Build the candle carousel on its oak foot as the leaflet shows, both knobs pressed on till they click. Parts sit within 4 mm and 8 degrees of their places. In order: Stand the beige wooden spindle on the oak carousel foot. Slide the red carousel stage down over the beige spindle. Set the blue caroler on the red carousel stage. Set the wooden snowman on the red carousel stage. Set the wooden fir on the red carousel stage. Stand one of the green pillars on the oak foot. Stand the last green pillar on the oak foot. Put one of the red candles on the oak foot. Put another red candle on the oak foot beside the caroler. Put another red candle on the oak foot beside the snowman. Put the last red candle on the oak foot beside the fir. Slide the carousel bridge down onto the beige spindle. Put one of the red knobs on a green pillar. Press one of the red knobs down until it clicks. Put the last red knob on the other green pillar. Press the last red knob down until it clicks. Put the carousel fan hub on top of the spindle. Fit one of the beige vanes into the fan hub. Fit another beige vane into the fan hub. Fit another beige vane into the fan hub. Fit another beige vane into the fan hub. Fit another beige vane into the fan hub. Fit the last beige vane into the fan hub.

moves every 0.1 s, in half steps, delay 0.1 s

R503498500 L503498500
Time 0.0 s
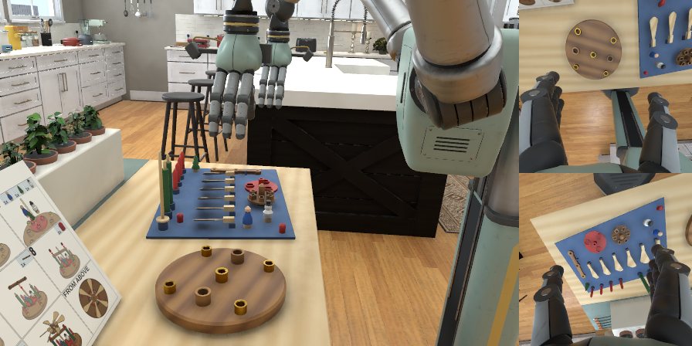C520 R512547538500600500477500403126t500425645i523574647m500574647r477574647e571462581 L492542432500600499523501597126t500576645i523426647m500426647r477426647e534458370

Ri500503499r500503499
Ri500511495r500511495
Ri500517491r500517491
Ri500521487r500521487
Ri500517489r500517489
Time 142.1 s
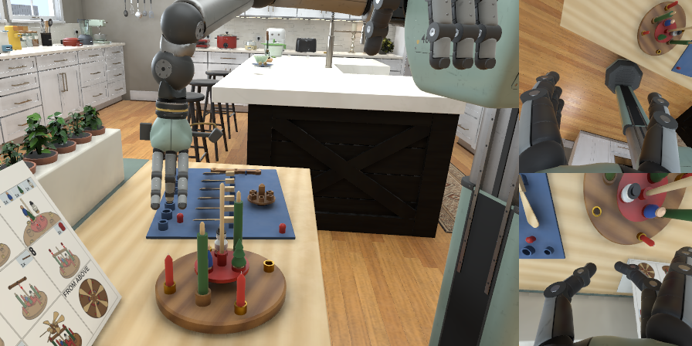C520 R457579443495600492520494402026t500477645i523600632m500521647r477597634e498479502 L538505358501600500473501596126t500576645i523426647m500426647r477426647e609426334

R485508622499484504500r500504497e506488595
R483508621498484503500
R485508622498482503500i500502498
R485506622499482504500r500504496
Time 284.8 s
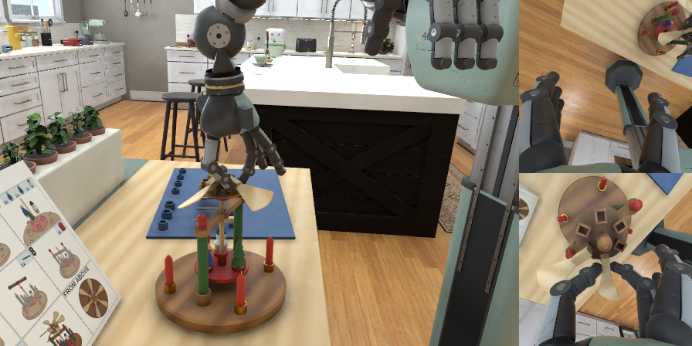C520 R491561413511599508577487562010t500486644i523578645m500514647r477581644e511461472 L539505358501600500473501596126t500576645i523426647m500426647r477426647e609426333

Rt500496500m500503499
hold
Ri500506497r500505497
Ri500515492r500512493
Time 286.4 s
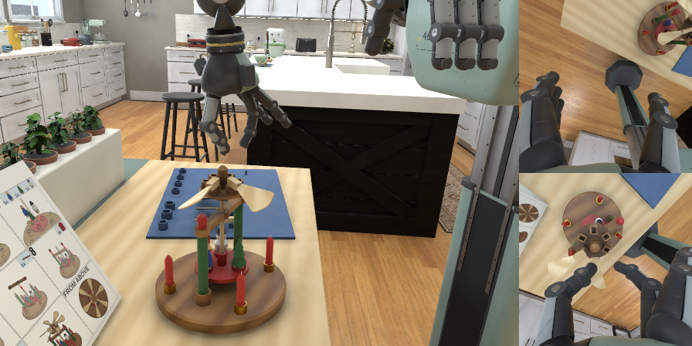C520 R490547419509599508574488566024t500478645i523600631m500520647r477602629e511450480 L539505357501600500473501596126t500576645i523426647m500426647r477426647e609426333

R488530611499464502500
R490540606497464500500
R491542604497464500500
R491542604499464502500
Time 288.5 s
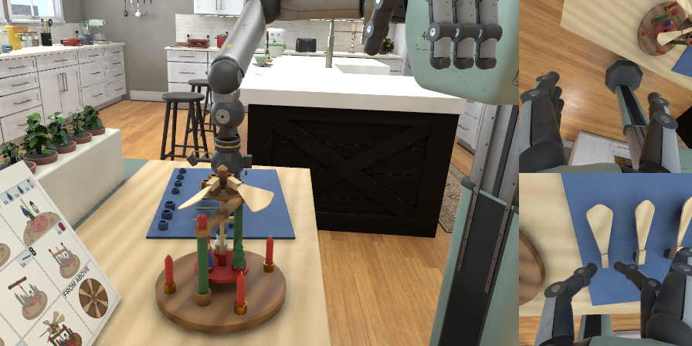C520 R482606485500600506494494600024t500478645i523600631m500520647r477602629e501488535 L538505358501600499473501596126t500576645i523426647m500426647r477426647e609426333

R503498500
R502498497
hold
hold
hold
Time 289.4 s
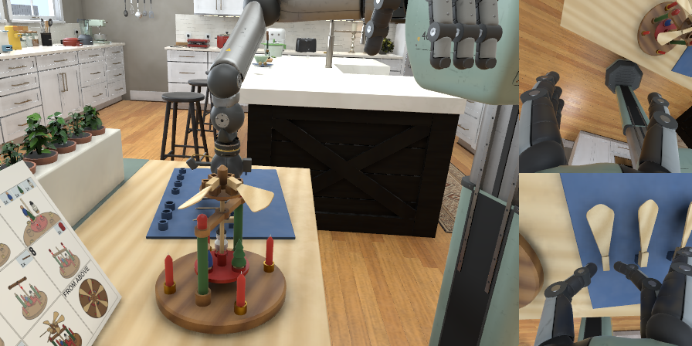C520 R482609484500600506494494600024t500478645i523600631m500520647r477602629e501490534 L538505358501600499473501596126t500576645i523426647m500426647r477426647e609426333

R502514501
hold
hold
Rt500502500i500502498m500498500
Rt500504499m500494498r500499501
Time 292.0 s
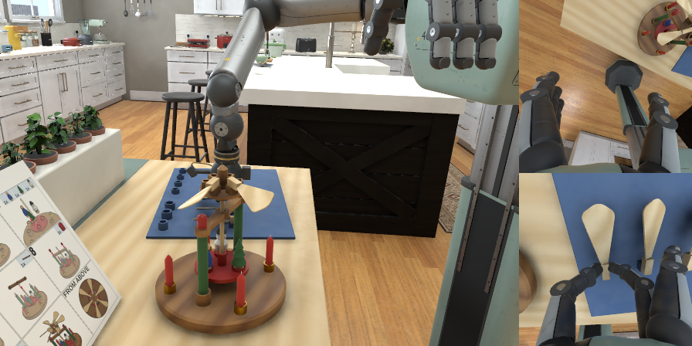C520 R482613485500600506494494600005t500487644i523588640m500510646r477591639e501493533 L538505358501600499473501596126t500576645i523426647m500426647r477426647e609426333

R503496500
R503484500
R500466500r500498501
R500446500
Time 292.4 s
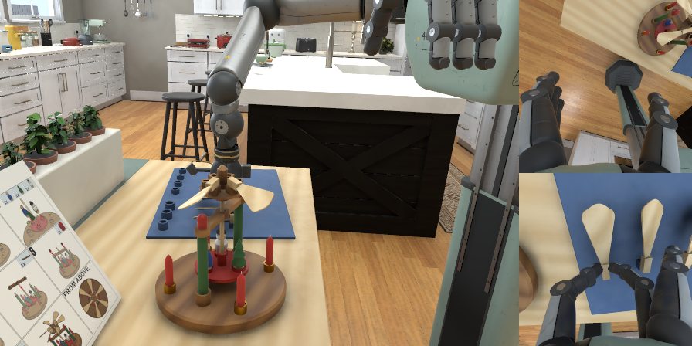C520 R482611485500600506494494600005t500487644i523589640m500510646r477589640e501492534 L538505358501600499473501596126t500576645i523426647m500426647r477426647e609426333

R500428500
R502408497r500497502
R502392494
R500386490501498498500e505434506
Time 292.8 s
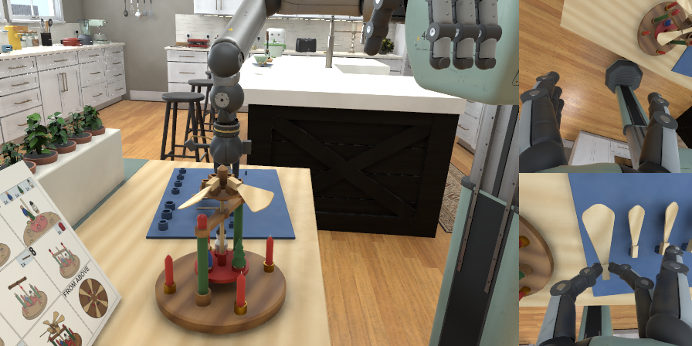C520 R481594484499600506494494600005t500487644i523589640m500510646r477586642e502484538 L538505358501600499473501596126t500576645i523426647m500426647r477426647e609426333

R498386483r500499500e505432496
R498388473502498501500e504436485
R498394463502496501500e504424465
R494400448502496501500r500498501e501426446
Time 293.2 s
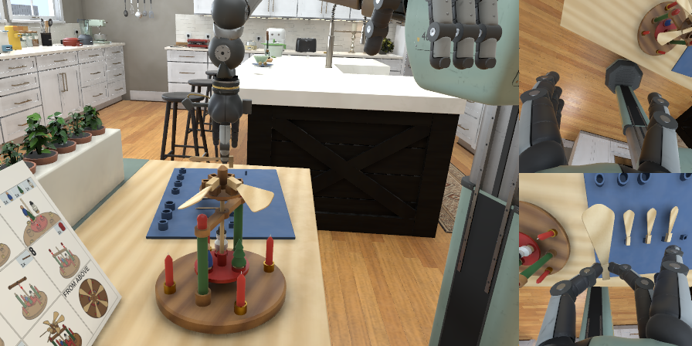C520 R481569480498600506493494600005t500487644i523589640m500510646r477584642e504469539 L538505358501600499473501596126t500576645i523426647m500426647r477426647e609426333

R494412432504496501500r500496502e501432430
R492434411502496501500e499444406
R491458397502496501500e496466394
R490478392502496501500
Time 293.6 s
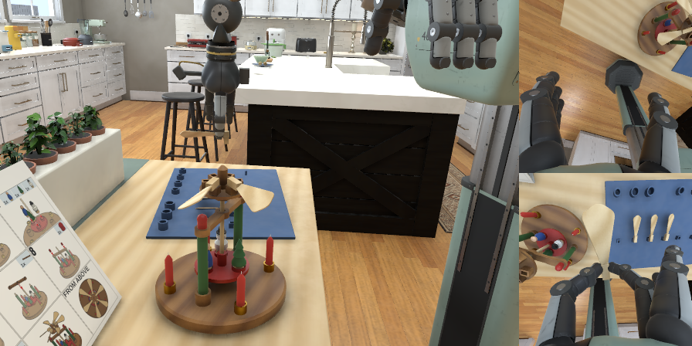C520 R479553463497600508490492599005t500487644i523589640m500510646r477581644e504454524 L539505358501600499473501596126t500576645i523426647m500426647r477426647e609426333

R491488387503496502500r500498501
R489492389502496504500
R491494390500496503500e518500381
R492498398500496503500e530498382
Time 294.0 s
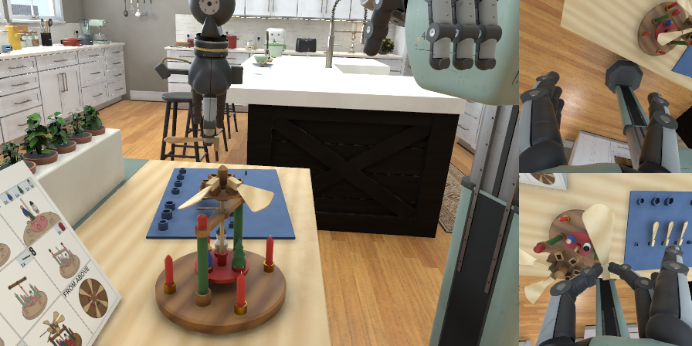C520 R476550438496599510487490599005t500487644i523589640m500510646r477579645e504453499 L538505358501600499473501596126t500576645i523426647m500426647r477426647e609426333

R492502408500496503500e530512392
R495514434
R498524460499498502500
R498520486
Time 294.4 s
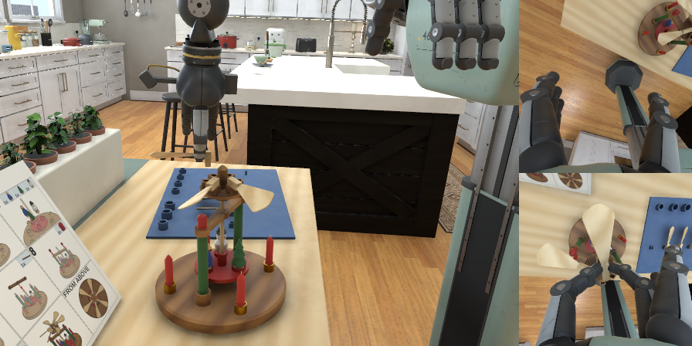C520 R475551421495599511485489598005t500487644i523589640m500510646r477579645e510455477 L539505357501600500473501596126t500576645i523426647m500426647r477426647e609426333

R500510500
hold
hold
hold
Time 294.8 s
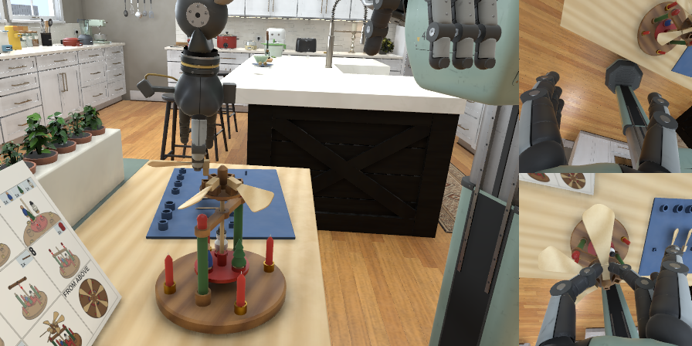C520 R474554419494599510485489598005t500487644i523589640m500510646r477579645e510457474 L538505358501600499473501596126t500576645i523426647m500426647r477426647e609426333

hold
hold
hold
R501498506
R502498507
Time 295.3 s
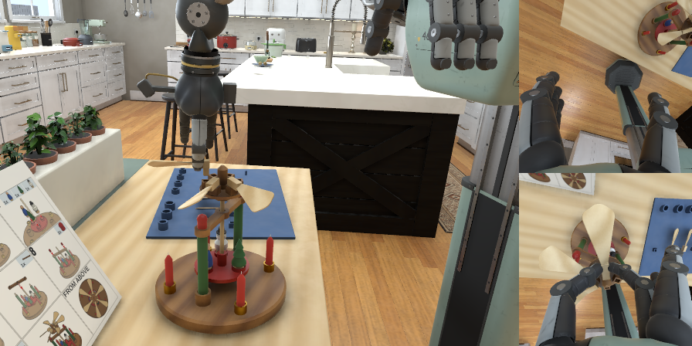C520 R474554419494599510485489598005t500487644i523589640m500510646r477579645e510457474 L538505358501600500473501596126t500576645i523426647m500426647r477426647e609426333

hold
hold
hold
R502504504502502501500
R504508505502504501500
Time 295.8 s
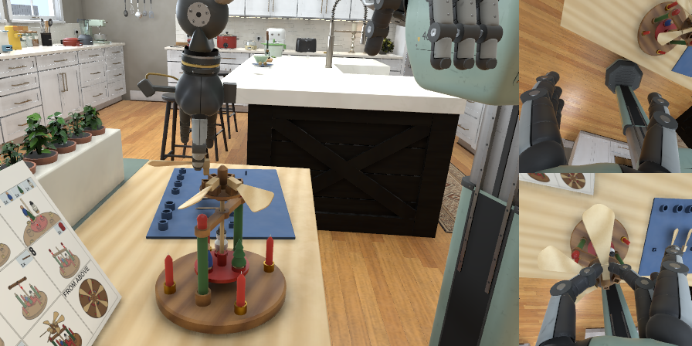C520 R474554419494599510485489598005t500487644i523589640m500510646r477579645e510457475 L539505358501600500473501596126t500576645i523426647m500426647r477426647e609426333

R505508504
R503504502
hold
hold
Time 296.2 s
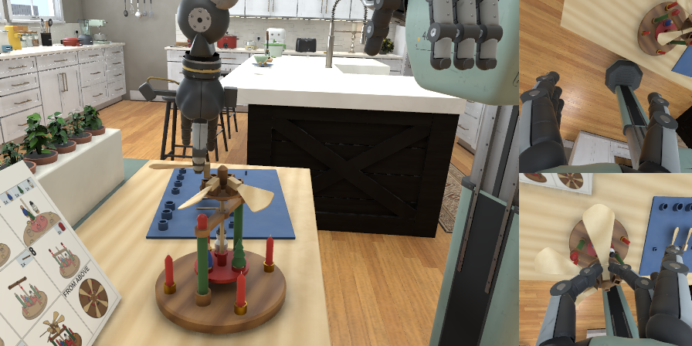C520 R475556419494599511487488598005t500487644i523589640m500510646r477579645e510458474 L538505358501600500473501596126t500576645i523426647m500426647r477426647e609426333

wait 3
R503504502502500501500
R503510500502498501500
R502512501
R502510504
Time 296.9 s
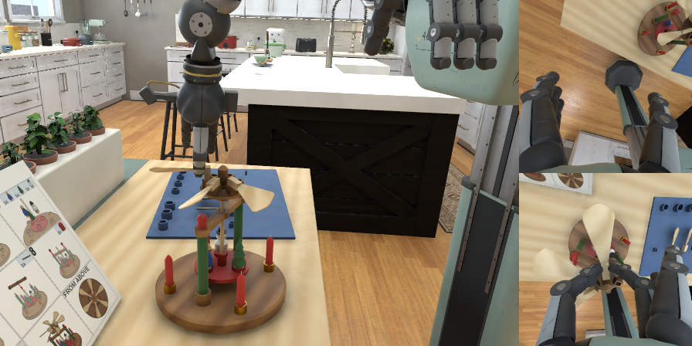C520 R475558419493599512486487598005t500487644i523589640m500510646r477579645e510459473 L539505358501600500473501596126t500576645i523426647m500426647r477426647e609426333

hold
R502500504
hold
hold
Rt500527485m500459469r500499500
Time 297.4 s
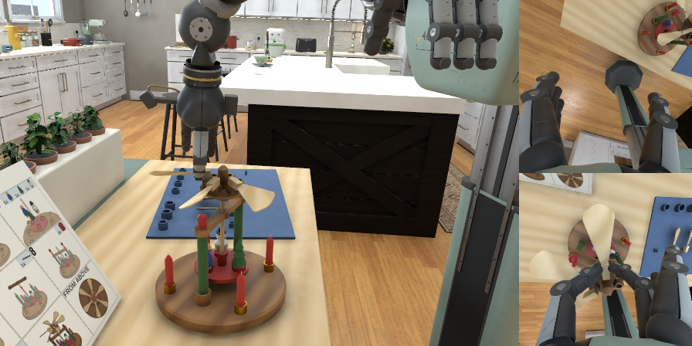C520 R475559419493599512486487598005t500487644i523589640m500510646r477579645e510460473 L539505358501600500473501596126t500576645i523426647m500426647r477426647e609426333

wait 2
R502502504499500502500
R504506505
R502508504499500502500
R503508502t500521490m500467479
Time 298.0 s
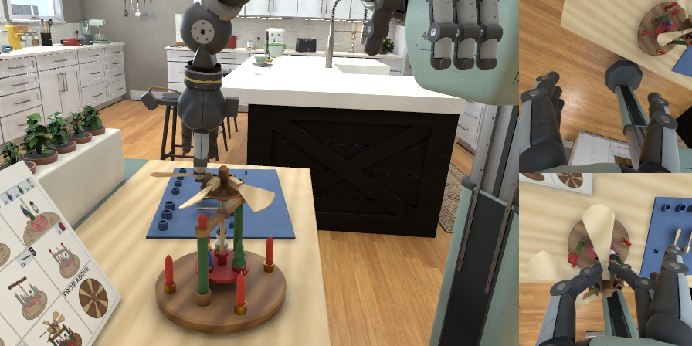C520 R475560419493599511486488598005t500487644i523589640m500510646r477578645e510460474 L538505358501600500473501596126t500576645i523426647m500426647r477426647e609426333

R503504502t500507497m500487494
Rt500499500m500500501
Rm500501500
Rt500499500
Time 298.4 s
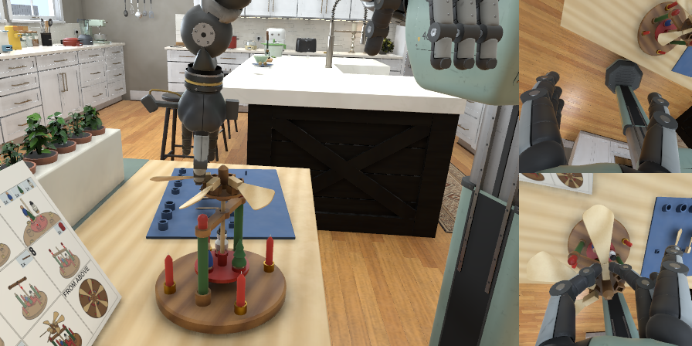C520 R475561419492599511486488598008t500486644i523589640m500512647r477578645e510461474 L539505358501600500473501596126t500576645i523426647m500426647r477426647e609426333

Rm500500499
Rt500497500m500501499
Rt500496499m500503499
hold
Rt500498500i500503498m500503500r500506497
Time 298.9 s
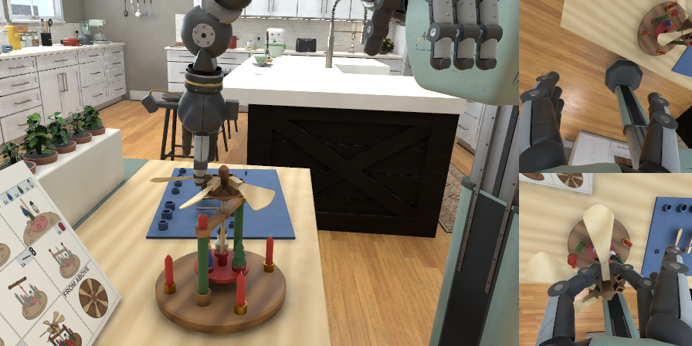C520 R475561419492599511486488598012t500483644i523589640m500513646r477578645e510461474 L538505358501600500473501596126t500576645i523426647m500426647r477426647e609426333

Rt500499501i500506495m500503501r500514492
Ri500509493r500517490
Rr500516490
Rr500512491
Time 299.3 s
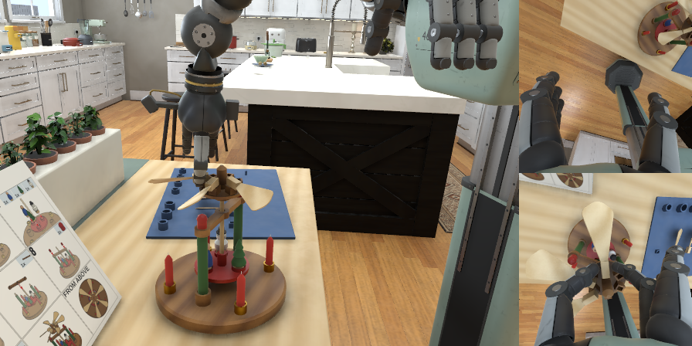C520 R475561419492599511486488598018t500481644i523592638m500517647r477589639e510461474 L538505358501600500473501596126t500576645i523426647m500426647r477426647e609426333

Rr500507494
R502496504t500498501i500504497m500502500r500503497
R502480504t500497501i500504497m500503500r500504496
R502462507t500498501i500504497m500502500r500504496
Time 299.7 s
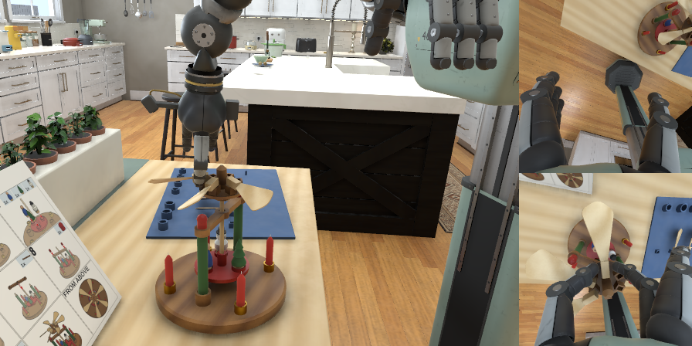C520 R475561419492599511486488598019t500481645i523596635m500518647r477598633e510461474 L538505358501600500473501596126t500576645i523426647m500426647r477426647e609426333

R504448528t500498500i500504496
R506448558498502499500i500504496
R505472589r500506494
R508500612498504496500
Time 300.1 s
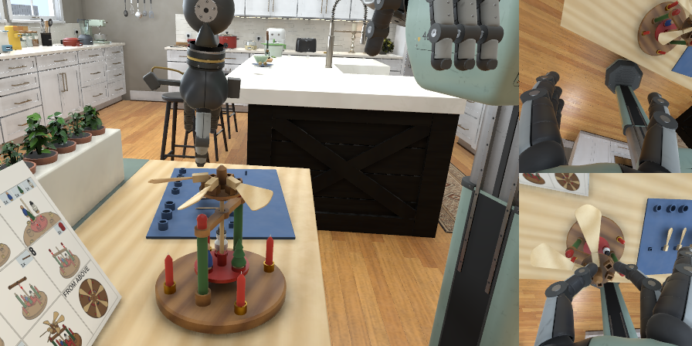C520 R475551425492599511486488598023t500479645i523600631m500519647r477598633e509454481 L539505357501600500473500596126t500576645i523426647m500426647r477426647e609426333

R509520617498504496500
R508526614500504497500r500504496
R511528614500504497500
R511528614e499506600
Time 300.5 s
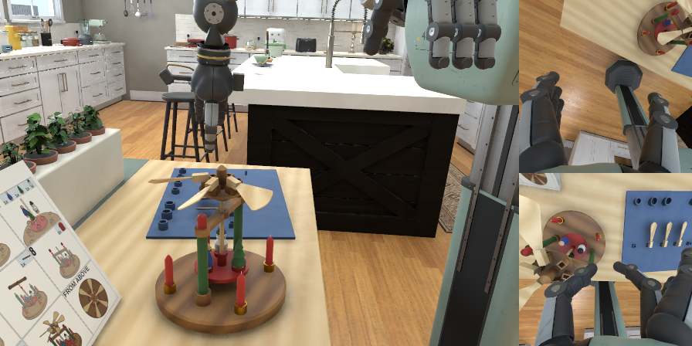C520 R477554449494599510489490599023t500478645i523602629m500519647r477599632e504452505 L538505358501600500473501596126t500576645i523426647m500426647r477426647e609426333

R509530613498504499500e504508596
R510530616498504496500e509514597
R511536611498504496500r500504496e511528597
R507544609498504499500e513548598
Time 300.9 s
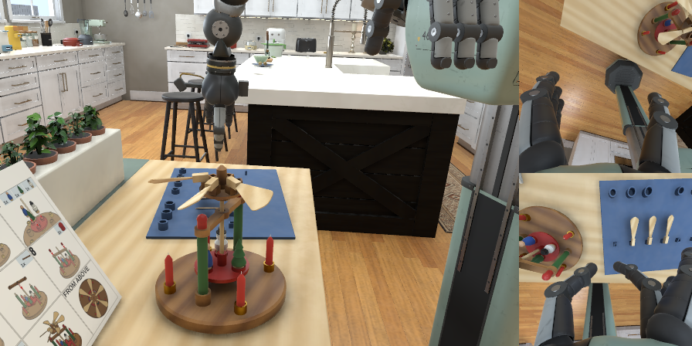C520 R479561473496600508491491599023t500478645i523602629m500519647r477598633e505454528 L539505358501600500473501596126t500576645i523426647m500426647r477426647e609426333

R507560599498504499500e512556583
R507576583500504497500e511568571
R507592563500504497500r500504496e505580549
R505600546498504499500e503586532
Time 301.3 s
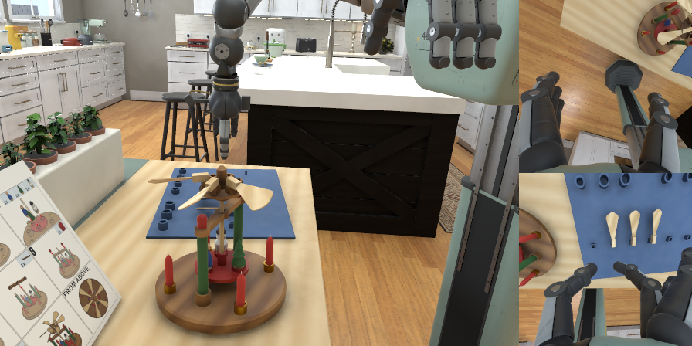C520 R480575495499600507494493600023t500478645i523603629m500519647r477598633e508466547 L538505358501600500473501596126t500576645i523426647m500426647r477426647e609426333

R505600529e501586521
R505596519
R504578508r500504496
R503556502
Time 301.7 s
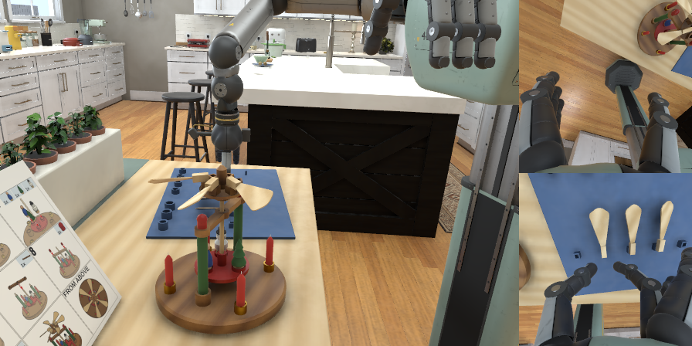C520 R481594502500600506495494600023t500478645i523603629m500519647r477598633e508484552 L538505358501600499473501596126t500576645i523426647m500426647r477426647e609426333

R503532500
R502512501
R503502500r500504496
hold
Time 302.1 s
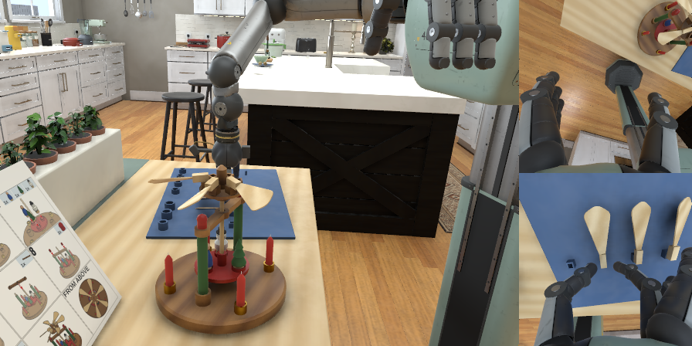C520 R481605502500600506495494600023t500478645i523603629m500519647r477598633e507488550 L538505358501600499473501596126t500576645i523426647m500426647r477426647e609426333

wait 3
Rr500504496
R502498497
hold
hold
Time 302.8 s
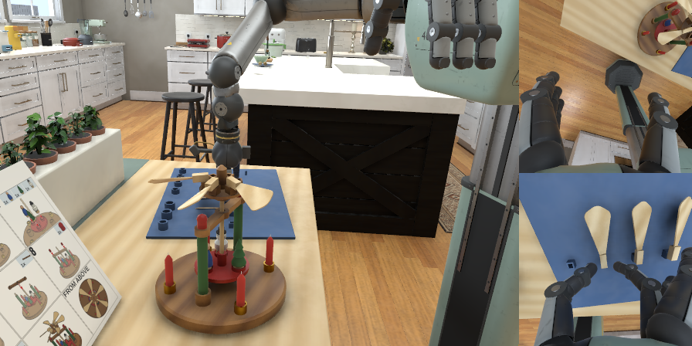C520 R481605502499600506495494600023t500478645i523603629m500519647r477597634e507488550 L538505358501600499473501596126t500576645i523426647m500426647r477426647e609426333

Rr500504497
hold
R500500500
R500512500500498500500r500504496
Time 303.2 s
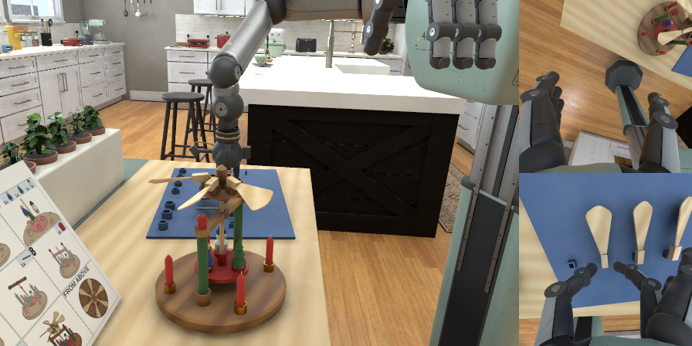C520 R481605502499600506495494600023t500478645i523603629m500519647r477599633e507488550 L538505358501600499473501596126t500576645i523426647m500426647r477426647e609426333

R502524501
R502530501r500504497
R502530501r500502498
R502518501r500504496
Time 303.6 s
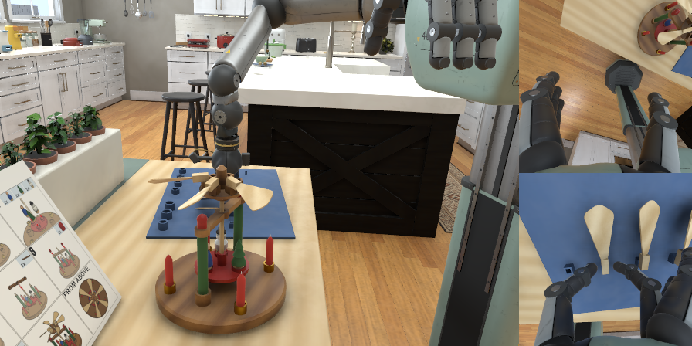C520 R481611502500600506494494600023t500478645i523603629m500519647r477600631e507491548 L538505358501600499473501596126t500576645i523426647m500426647r477426647e609426333

R504506501r500502498
hold
hold
Rt500502500m500499500
